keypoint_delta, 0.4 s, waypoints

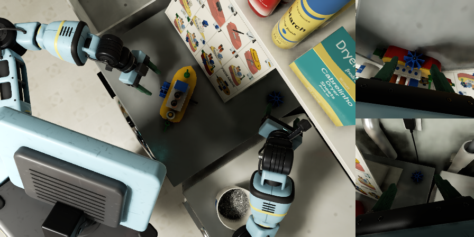R 325 884 83, 34 71 62, 87 1 -49, 86. L -91 993 210, 54 78 -30, 37 9 92, 74. Base. Camera 1069, 0 100 8, 100 0 0

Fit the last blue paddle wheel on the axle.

R507522525499500500500499501 L496497502500500499500500499 B500500500
